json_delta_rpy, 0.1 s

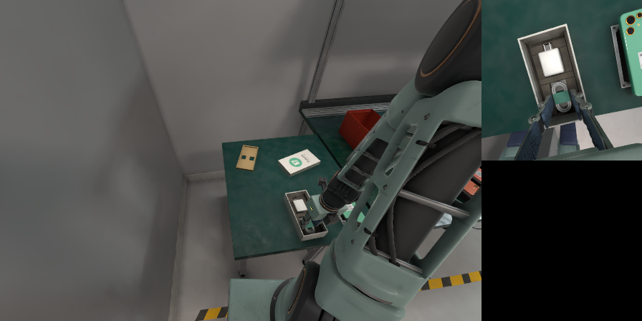R 312 -118 39, 11 3 -99, 20 -98 0, 42. Base. Camera 1 137 692, 70 1 -72, 2 -100 0

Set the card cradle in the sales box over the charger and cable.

{"arm": {"position": {"x": 0.1, "y": 0.0, "z": 5.0}}}
